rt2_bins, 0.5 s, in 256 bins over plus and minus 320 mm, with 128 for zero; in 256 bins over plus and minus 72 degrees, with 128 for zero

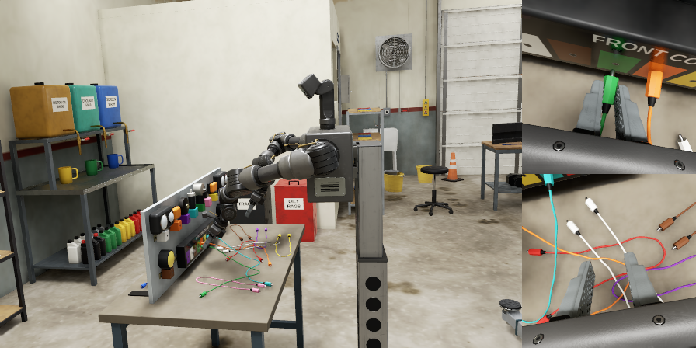R 468 -320 984, 50 0 -87, 0 -100 0, 33. L 635 -93 893, 59 -3 -81, -6 -100 0, 14. Base. Camera 23 1906 1584, 16 -97 -17, -99 -15 -5

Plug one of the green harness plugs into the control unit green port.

0 128 128 128 128 128 128 177 136 127 128 128 127 128 237 128 128 128
